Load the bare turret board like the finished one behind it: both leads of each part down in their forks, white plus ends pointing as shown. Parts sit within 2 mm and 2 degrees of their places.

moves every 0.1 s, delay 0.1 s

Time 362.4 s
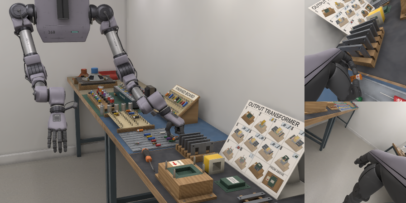C515 R404653627499600500524500403096t515488623i526605624m505606625r484606622l460602603e352593718 L532668688504600497406505535003t515470609i521447610m505456566r488459558l473461553e463599764

L479493526503505501500t501494498m500499499r500499499
L474498530503506502500i499507496m500499498r500499499l500499498
L471500535503507502500t501493497i499508495r500499499
L469500538503507502500t501492497r500500499
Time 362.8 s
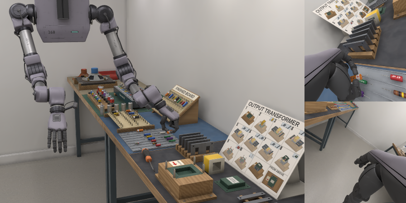C515 R404653627499600500524500403096t515488623i526605624m505606625r484606622l460602603e352593718 L524664697502600500409502541003t515469609i521447610m505455565r488457557l472460552e461602779

L467501539503507503500m500500499r500500499
L466501540503507503500
L466501540503508503500
L466500541503508503500
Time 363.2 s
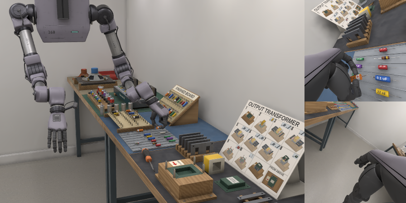C515 R404653627499600500524500403096t515488623i526605624m505606625r484606622l460602603e352593718 L510664713500600504413498550003t515469609i521447610m505455563r488457556l472460551e456603798

L465500541503508503500
L465501541503508503500
L465501541503508504500
L466500540503507504500
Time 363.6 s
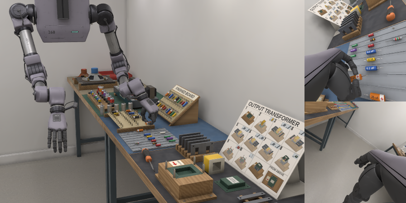C515 R404653627499600500524500403096t515488623i526605624m505606625r484606622l460602603e352593718 L495664730497600508420493559003t515469609i521447610m505455563r488457556l472460551e449599817

L466500541503507503500
L466501541503508503500
L466501541503508504500
L467500540503507504500
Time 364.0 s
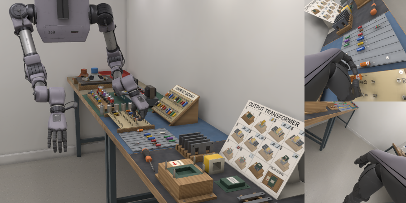C515 R404653627499600500524500403096t515488623i526605624m505606625r484606622l460602603e352593718 L480664747494599513427487567003t515469609i521447610m505455563r488457556l472460551e441592833

L466500541503507504500
L466500540503507504500
L468501537502507503500
L471501534502507503500
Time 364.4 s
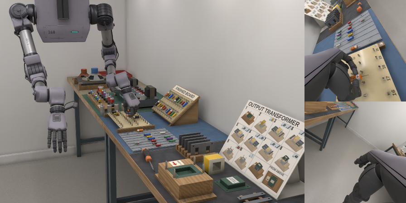C515 R404653627499600500524500403096t515488623i526605624m505606625r484606622l460602603e352593718 L466664764490598518435480574003t515469609i521447610m505455563r488457556l472460551e429582845

L475502530502506503500
L479503525502505503500
L484504518501504503500
L490505512
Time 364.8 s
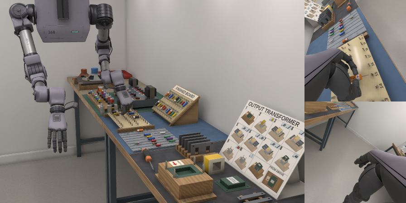C515 R404653627499600500524500403096t515488623i526605624m505606625r484606622l460602603e352593718 L455664776489597521443476579003t515469609i521447610m505455563r488457556l472460551e419573852

L495505507501501501500
hold
L499501500
hold
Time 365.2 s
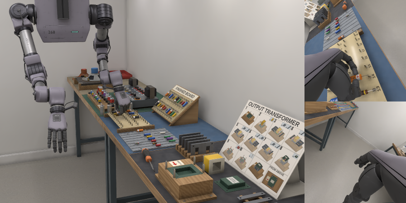C515 R404653627499600500524500403096t515488623i526605624m505606625r484606622l460602603e352593718 L452666780487597523445474579003t515469609i521447610m505455563r488457556l472460551e417571852

hold
L499502501499498499500
L498504502499496497500
L498505503499494496500
L498505502499494496500
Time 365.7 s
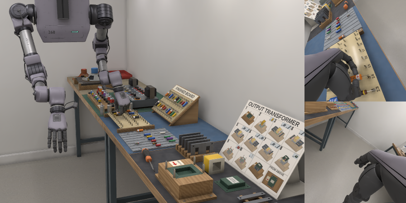C515 R404653627499600499524500403096t515488623i526605624m505606625r484606622l460602603e352593718 L452667780488597522443476578003t515469609i521447610m505455563r488457556l472460551e415571852

L499505502500496497500
L499504501
L500504500
L500504500
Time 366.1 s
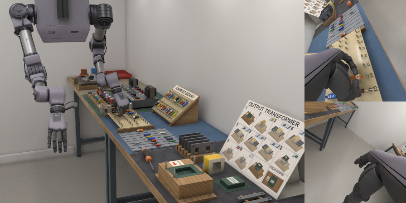C515 R404653627499600499524500403096t515488623i526605624m505606625r484606622l460602603e352593718 L451669781491597521437478575003t515469609i521447610m505455563r488457556l472460551e411572851

L500505500
L500504500
L500504500
L500503500
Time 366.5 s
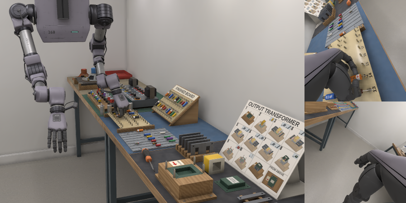C515 R404653627499600499524500403096t515488623i526605624m505606625r484606622l460602603e352593718 L451671781491597521437478575003t515469609i521447610m505455563r488457556l472460551e411573850

hold
hold
Lt501495499i499506496
Lt501498500i500502499
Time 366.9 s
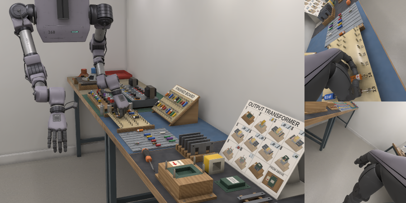C515 R404653627499600500524500403096t515488623i526605624m505606625r484606622l460602603e352593718 L451671781491597521437478575003t515469608i521447610m505455563r488457556l472460551e412573850

Lt500501500i500499500
hold
Lt500501500i500499500
Lt500501500i500499500
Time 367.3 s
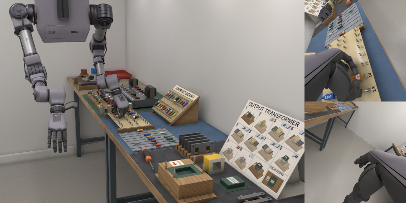C515 R404653627499600500524500403096t515488623i526605624m505606625r484606622l460602603e352593718 L451671781491597521437478575004t515470609i521446610m505455563r488457556l472460551e412573850

Lt500503500i500496500
Lt500505499i501492499m500501503r500501503l500501502
Lt501503499i501489499m500500506r500501505l500502505
Lt501499500i501490500m500500506r500501505l501502506
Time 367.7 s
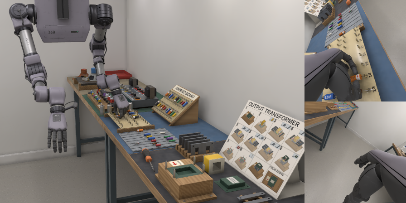C515 R404653627499600500524500403096t515488623i526605624m505606625r484606622l460602603e352593718 L451671781491597521437478575009t515474609i522443610m505455563r488457557l472460551e412573850

Lt501497500m500500506r500501505l500501505
L500497500t500496500m500501505r500501505l500500504
L500492499t500497500m500501504r500501504l500500502
L501486499t500497500i500501500
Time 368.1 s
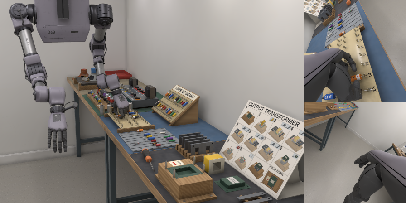C515 R404653627499600499524500403096t515488623i526605624m505606625r484606622l460602603e352593718 L451671781491597521437479575012t516472608i523434609m505456571r489459563l473462558e411573850

L502482498500500500500i500504500
L508484489m500500501
L514490478499501500500
L520496467i500501500
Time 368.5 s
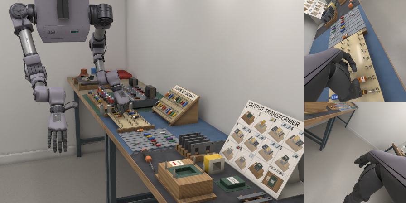C515 R404653627499600500524500403096t515488623i526605624m505606625r484606622l460602603e352593718 L452665779491597521437479575008t516470608i522437609m505457574r489460566l473462559e412571851

L523498462499501500500
L526499457
L528500455498501499500
L528500455
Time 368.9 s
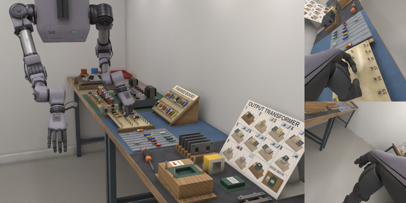C515 R404653627499600499524500403096t515488623i526605624m505606625r484606622l460602603e352593718 L462663764491598519438480576007t516469608i522437609m505457574r489459566l473462559e423582845

L528500455499501499500
L528499454499501500500
L529500454498501500500
L529500455498501499500
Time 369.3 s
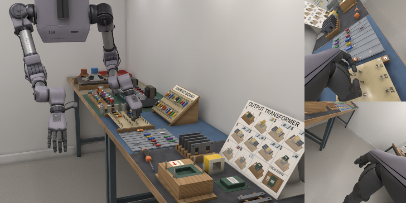C515 R404653627499600499524500403096t515488623i526605624m505606625r484606622l460602603e352593718 L474663746492598517439482577007t516469608i522437609m505457574r489459566l473462559e437593832

L529500455498501499500
L528499454
L528499454499501499500
L528500454499502499500
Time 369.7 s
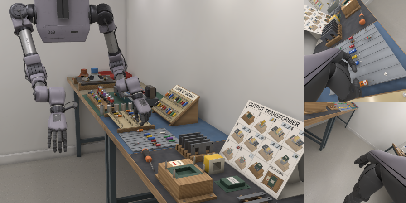C515 R404653627499600499524500403096t515488623i526605624m505606625r484606622l460602603e352593718 L486664727493599515440484578007t516469608i522437609m505457574r489459566l473462559e448600815

L528500455498502499500
L528500455
L528499456498501499500
L527499456
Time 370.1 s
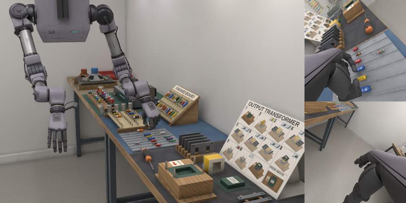C515 R404653627499600499524500403096t515488623i526605624m505606625r484606622l460602603e352593718 L498664709494599514442485580007t516469608i522437609m505457574r489459566l473462559e455603796

L526500458498501499500
L522502465
L518504471
L512506480499501500500
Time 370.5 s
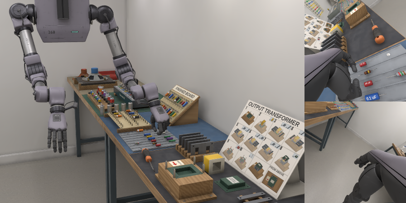C515 R404653627499600499524500403096t515488623i526605624m505606625r484606622l460602603e352593718 L509664691495599512443487581007t516469608i522437609m505457574r489459566l473462559e461602777

L507507487
L503505495
hold
hold
